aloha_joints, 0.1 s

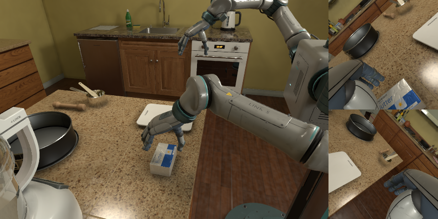R joints 146 45 58 107 88 70 -163, 530 -95 226, 0 0 -100, 94 35 0, 93, tips 15 -10 122, 21 103 119, 4 105 123, -13 105 119, -28 101 98. L joints 94 89 94 115 -82 -76 52, 521 359 76, -1 -1 -100, -100 -2 1, 78, tips 15 0 123, 21 -94 122, 4 -93 123, -13 -93 120, -28 -92 103. Torso joints 780. Camera 367 809 482, 27 -81 -51, -95 -30 -2
[1.636, 1.551, 1.646, 2.009, -1.438, -1.334, 0.910, 0.84, 0.015, 0.000, 0.123, 0.021, -0.094, 0.122, 0.004, -0.093, 0.123, -0.013, -0.093, 0.120, -0.028, -0.092, 0.103, 2.549, 0.781, 1.006, 1.866, 1.541, 1.220, -2.848, 1.00, 0.015, -0.010, 0.122, 0.021, 0.103, 0.119, 0.004, 0.105, 0.123, -0.013, 0.105, 0.119, -0.028, 0.101, 0.098, 0.780]

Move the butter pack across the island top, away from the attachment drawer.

[1.712, 1.584, 1.693, 2.016, -1.315, -1.463, 0.906, 1.00, 0.015, 0.011, 0.122, 0.021, -0.104, 0.119, 0.004, -0.104, 0.123, -0.012, -0.103, 0.120, -0.028, -0.100, 0.099, 2.550, 0.781, 1.006, 1.868, 1.541, 1.221, -2.847, 1.00, 0.015, -0.010, 0.122, 0.021, 0.103, 0.119, 0.004, 0.105, 0.123, -0.013, 0.105, 0.119, -0.028, 0.101, 0.098, 0.780]
